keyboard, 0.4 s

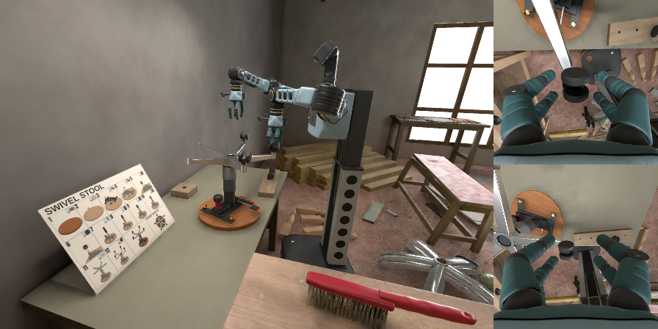R -54 200 1362, 0 100 0, 29 0 96, 58, tips 19 -37 131, 19 37 131, -19 37 131, -19 -36 131. L 139 291 1124, 0 100 0, 32 0 95, 57, tips 18 37 131, 19 -36 131, -19 -37 131, -19 37 131. Base. Camera 670, 1 34 94, 100 -2 0

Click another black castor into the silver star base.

R> x1 L> d1 r32 w2
